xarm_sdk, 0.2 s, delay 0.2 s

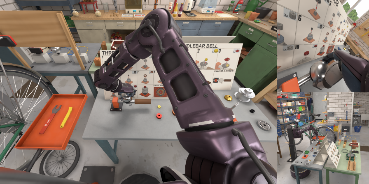R 497 -157 100, 0 0 -100, 7 -100 0, 52, tips 13 7 104, 20 71 105, 5 71 105, -8 34 54, -18 33 49. Base. Head -27 47. Camera 123 -37 553, 61 -31 -73, -45 -89 0
arm.set_servo_cartesian([497.1, -156.5, 100.1, -179.9, 0.1, 3.9])
arm.set_gripper_position(548)
arm.move_thumb(12.7, 6.8, 104.5)
arm.move_index(19.7, 71.4, 105.1)
arm.move_middle(5.0, 71.3, 105.2)
arm.move_ring(-8.2, 33.9, 53.7)
arm.move_little(-17.9, 32.6, 48.7)
base.move(0.0, 0.0, 0.0)
head.move(-26.9, 47.1)

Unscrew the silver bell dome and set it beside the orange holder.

arm.set_servo_cartesian([496.5, -156.8, 100.5, -179.7, 0.0, 51.2])
arm.set_gripper_position(382)
arm.move_thumb(14.0, 25.6, 102.4)
arm.move_index(19.7, 60.3, 104.2)
arm.move_middle(5.0, 61.3, 103.2)
arm.move_ring(-8.2, 33.9, 51.0)
arm.move_little(-16.8, 32.6, 46.4)
